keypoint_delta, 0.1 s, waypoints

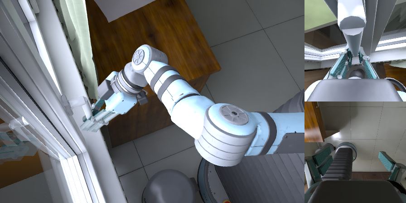R 634 818 809, 0 100 0, 92 0 39, 120. L -101 769 232, -60 70 -38, -29 25 93, 16. Camera 1943, 7 93 35, 100 -7 0

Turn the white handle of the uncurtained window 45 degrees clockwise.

R500499497501500501501500501 L500495495525482433514478468
